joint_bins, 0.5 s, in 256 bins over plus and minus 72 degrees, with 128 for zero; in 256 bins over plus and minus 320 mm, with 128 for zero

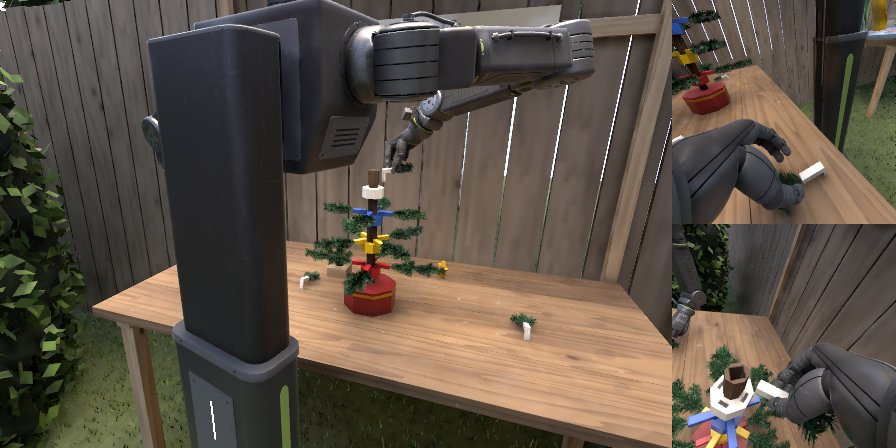R joints 98 38 -108 108 104 -35 10, 452 -2 398, -26 16 -95, 52 85 1, 7, tips 13 28 104, 19 47 105, 5 48 105, -9 36 47, -18 35 42. L joints 21 72 -96 74 150 -52 -116, 115 396 71, -51 -13 -85, -25 97 0, 36, tips 13 -15 104, 19 -64 105, 5 -64 105, -8 -34 55, -18 -33 50. Torso joints 851. Base. Camera -456 -450 541, 79 55 -29, 57 -82 0

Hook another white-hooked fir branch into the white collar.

128 129 125 131 120 134 139 0 128 128 128 128 128 128 128 128 128 128 128 128 128 128 128 114 118 140 116 127 128 124 72 128 127 128 128 131 128 128 131 128 128 128 128 128 128 128 128 128 128 128
